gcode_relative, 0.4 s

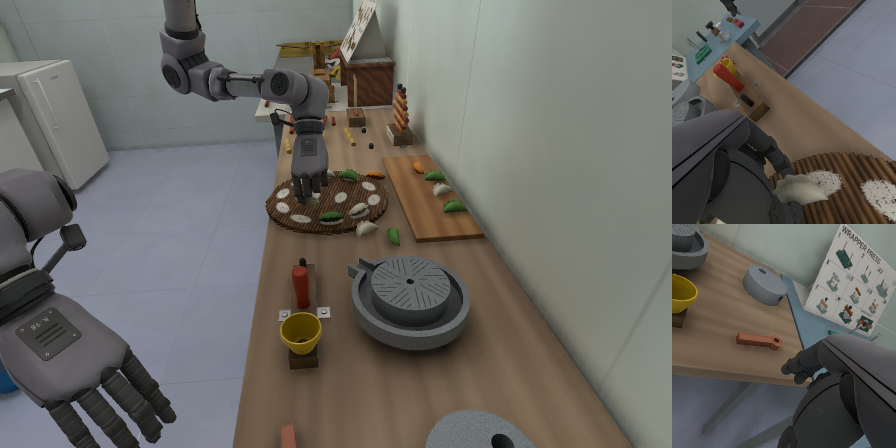R 342 -292 108, 0 0 -100, 100 0 0, 96, tips 15 -12 123, 26 105 124, 5 106 125, -16 106 122, -40 102 103. L 245 241 70, -3 14 -99, -40 90 14, 7, tips 14 -31 124, 22 -62 125, 5 -44 68, -12 -41 61, -27 -39 55. Base. Camera 677 -385 483, -42 73 -54, 88 47 -4

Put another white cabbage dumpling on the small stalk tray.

T2 G91 G1 X-7.9 Y-12.1 Z-9.8 A-0.2 B-0.2 C-9.0 S0.0
